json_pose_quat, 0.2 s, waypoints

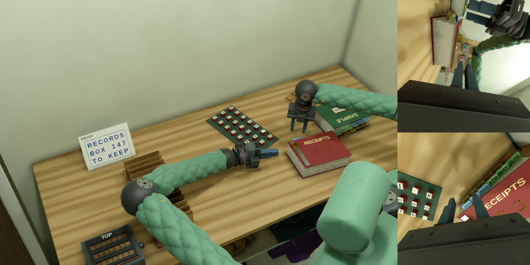R 594 -545 96, 0 1 -100, -84 -55 0, 38. L 569 -362 102, -56 -83 0, 1 0 100, 7. Base. Camera -101 680 1388, 52 -49 -70, -68 -73 -1
{"right": {"position": [0.594, -0.545, 0.096], "rotation": [0.003, -0.880, 0.476, 0.004], "gripper": 0.038}, "left": {"position": [0.569, -0.362, 0.102], "rotation": [0.676, 0.677, -0.203, -0.209], "gripper": 0.007}, "base": [0.000, 0.000, 0.000]}

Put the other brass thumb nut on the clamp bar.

{"right": {"position": [0.650, -0.631, 0.084], "rotation": [0.001, -0.949, 0.314, 0.000]}, "left": {"position": [0.569, -0.362, 0.103], "rotation": [0.675, 0.678, -0.205, -0.208], "gripper": 0.008}, "base": [0.000, 0.000, -0.001]}
